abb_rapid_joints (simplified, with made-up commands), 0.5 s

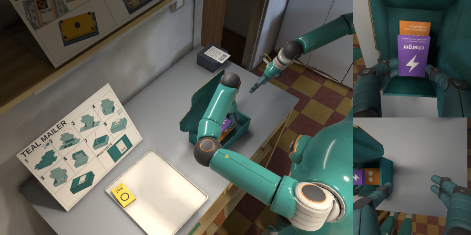R joints 131 87 -119 126 -90 49 -26, 461 -238 983, 35 17 -92, 2 -98 -18, 79, tips 0 -49 145, 12 47 147, -12 47 147. L joints 96 29 -66 84 -96 95 72, 482 -19 929, 0 0 -100, 100 -4 0, 53, tips 0 35 145, 12 -35 146, -12 -35 146. Torso joints 456. Base. Camera 107 712 2008, 40 -45 -80, -76 -65 -1
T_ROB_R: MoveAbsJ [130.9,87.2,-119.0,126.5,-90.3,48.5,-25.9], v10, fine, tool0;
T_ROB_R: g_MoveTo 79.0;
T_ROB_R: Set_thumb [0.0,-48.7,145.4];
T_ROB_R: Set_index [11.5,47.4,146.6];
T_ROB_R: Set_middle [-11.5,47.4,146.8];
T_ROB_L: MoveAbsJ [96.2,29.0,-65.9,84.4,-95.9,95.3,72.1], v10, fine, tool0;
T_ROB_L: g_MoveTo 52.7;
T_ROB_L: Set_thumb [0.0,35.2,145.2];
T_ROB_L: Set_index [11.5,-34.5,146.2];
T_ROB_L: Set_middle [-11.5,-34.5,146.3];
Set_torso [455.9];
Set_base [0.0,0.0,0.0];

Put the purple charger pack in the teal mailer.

T_ROB_R: g_MoveTo 79.5;
T_ROB_R: Set_thumb [0.0,-49.0,145.4];
T_ROB_R: Set_index [11.5,47.7,146.6];
T_ROB_R: Set_middle [-11.5,47.6,146.8];
T_ROB_L: MoveAbsJ [92.5,28.0,-68.3,83.9,-99.4,91.3,71.5], v100, fine, tool0;
T_ROB_L: g_MoveTo 37.8;
T_ROB_L: Set_thumb [0.0,23.3,143.2];
T_ROB_L: Set_index [11.5,-25.5,145.2];
T_ROB_L: Set_middle [-11.5,-24.5,145.3];
Set_base [-0.2,-0.1,0.0];
